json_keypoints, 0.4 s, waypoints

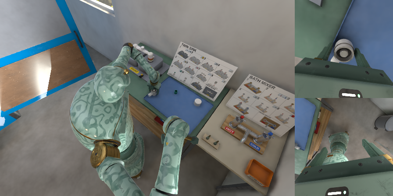R 366 -189 381, 0 0 -100, 0 -100 0, 110. L 314 386 42, 0 -1 -100, 87 -50 0, 68. Base. Camera 275 -380 1067, -2 56 -83, 100 -1 -3
{"right": {"points": [365.7, -189.2, 501.1, 365.6, -124.2, 381.1, 365.6, -254.2, 381.1]}, "left": {"points": [313.7, 387.1, 161.7, 351.9, 364.3, 41.8, 275.5, 408.3, 41.6]}, "base": [0.0, 0.0, 0.000]}

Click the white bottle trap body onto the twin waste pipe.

{"right": {"points": [365.6, -189.1, 501.1, 365.6, -124.1, 381.1, 365.6, -254.1, 381.1]}, "left": {"points": [314.0, 387.2, 157.4, 352.5, 364.5, 37.6, 276.1, 408.5, 37.2]}, "base": [-0.1, 0.1, 0.000]}
